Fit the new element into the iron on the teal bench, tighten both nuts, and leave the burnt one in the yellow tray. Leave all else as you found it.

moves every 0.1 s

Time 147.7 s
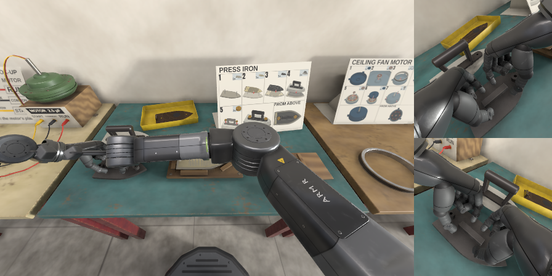C546 R424609321467594491473500596021t515522624i515572625m506544574r490540566l478539560e527559298 L411609322532594488465500406021t515478624i515428625m506457574r490459566l479461559e362550232 E500537

R501509498500501500500 L501509499500501500500
R501504500 L501504499
hold
hold
Rt500503500i500498500 Lt500497500i501503500
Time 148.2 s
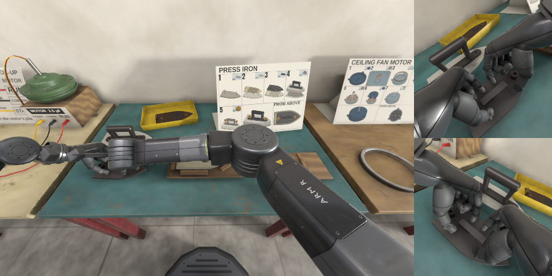C546 R423610321467594491473500596021t515522624i515572625m506544574r490540566l478539560e526560298 L410610322532594488464500407021t515478624i515428625m506457574r490459566l479461559e362550233 E500537

Rt500505500i500496500 Lt500495500i501505500
Li500505500
Rt499505500i499496500 Lt500495500i500505500
Rt499505500i499496500 Lt499495500i500505500
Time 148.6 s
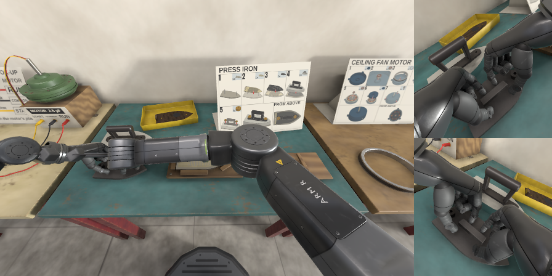C546 R423610321467594491473500596016t516525625i515568625m506544574r490540566l478539560e526560298 L410610322532594488464500407015t516475625i515434626m506457574r490459566l479461559e362551233 E500537

Rt499506500i500495500 Lt499495500i500505500
Rt499506499i500495500 Lt499494500i500505500
Rt499506499i501495500 Lt499494500i500501500
Rt499506500i500500499 Lt499493499
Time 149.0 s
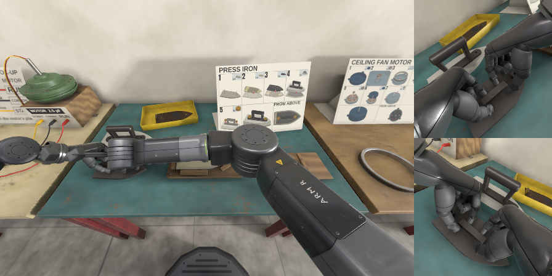C546 R423610321467594491474500596008t516530624i515563626m506544574r490540566l478539560e526560298 L410610322532594488464500407009t516471625i515437626m506457574r490459566l479461559e362550233 E500537

Ri500501500 Lt499493499
Rt500499500i500499500 Lt499493499
Rt501510496i502487497m500500498r500500499l501500499 Lt499495498i501506498
Rt502521491i504476491m500500497r500500497l501500497 Lt500484494i503518494m500500498r500500498l500500498
